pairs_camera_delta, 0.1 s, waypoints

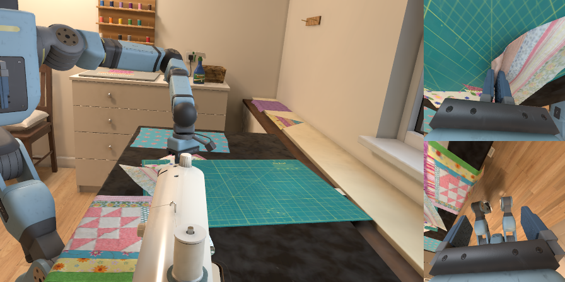R -374 -58 496, -8 95 29, -66 17 -73, 94. L -94 85 1072, -6 95 29, -67 18 -72, 7. Camera 447, 8 -95 -29

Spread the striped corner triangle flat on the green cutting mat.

R: position x=+0 y=+0 z=+0 | L: position x=+63 y=+5 z=-2 rotation rx=+1.4 ry=+10.4 rz=+0.9 grip=-3
